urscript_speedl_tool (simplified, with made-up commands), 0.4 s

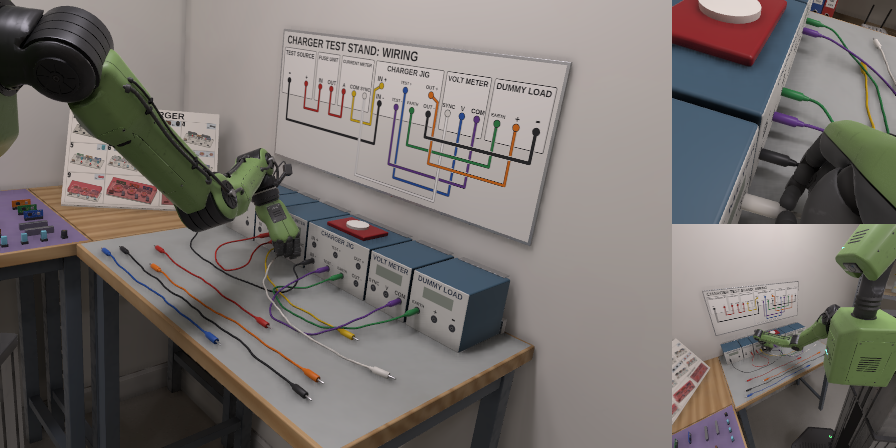R -60 502 1280, 10 93 35, 57 23 -79, 0, tips 16 38 107, 19 54 108, 7 45 63, -10 43 57. Base. Camera 536, 3 31 95, 99 -11 0

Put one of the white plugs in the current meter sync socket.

speedl(in_tool([-0.008, 0.001, -0.001, 0.00, 0.00, 0.00]), a=5)
rq_move(254)
set_thumb([0.000, 0.000, 0.000])
set_index([0.000, 0.000, 0.000])
set_middle([0.000, 0.000, 0.000])
set_ring([0.000, 0.000, 0.000])
set_base([0.000, 0.000, 0.000])
